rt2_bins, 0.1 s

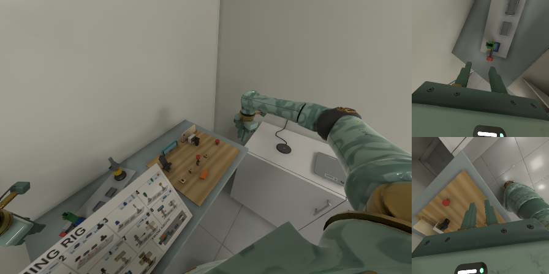R 509 -421 1050, 1 0 -100, -100 -9 -1, 20. L 438 390 1056, 38 17 -91, -59 -71 -38, 40. Base. Camera 103 -34 1527, 68 -31 -67, -41 -91 0

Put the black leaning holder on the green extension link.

0 128 128 128 128 128 128 209 128 128 128 128 128 128 162 130 126 127
